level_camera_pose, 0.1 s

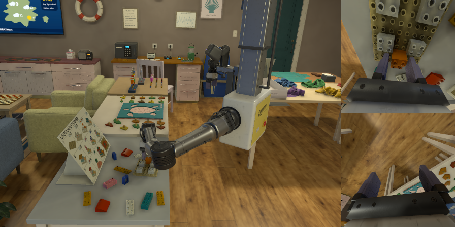R 325 540 2029, 0 100 0, -56 0 -83, 94. L -105 789 1362, 0 100 0, -99 0 10, 42. Base. Camera 832, 1 36 93, 100 -2 0
R581635757500600500444500417094 L474697590500600500401500510042 B500500500

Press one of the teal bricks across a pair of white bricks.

L474696590
